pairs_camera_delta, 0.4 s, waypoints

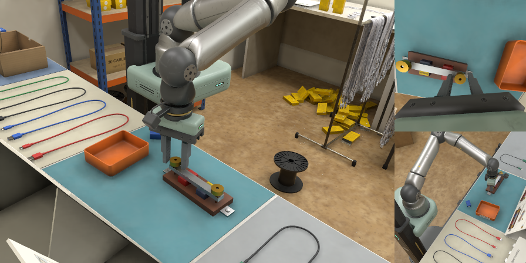R -49 64 814, -5 85 53, -90 -27 35, 36. Base. Camera 1337, 5 -85 -52

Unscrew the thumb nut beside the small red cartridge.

position x=-1 y=+0 z=+0 rotation rx=+1.6 ry=-24.6 rz=-15.0 grip=-18 | base forward=+0 left=+0 turn_left=+0.0
